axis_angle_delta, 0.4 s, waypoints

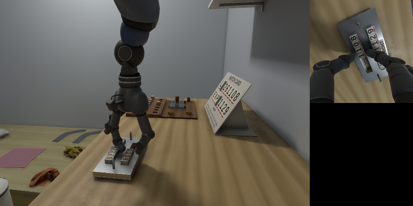R 201 -679 846, -1 3 -100, 40 91 2, 76, tips 0 -28 176, 15 22 178, -15 118 160. Base. Camera -299 -848 1122, 94 18 -27, 19 -98 -1

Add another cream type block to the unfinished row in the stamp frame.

gripper: 7.1; thumb: 0.0 0.4 0.1; index: 0.0 -0.2 0.0; middle: 0.0 0.0 0.0
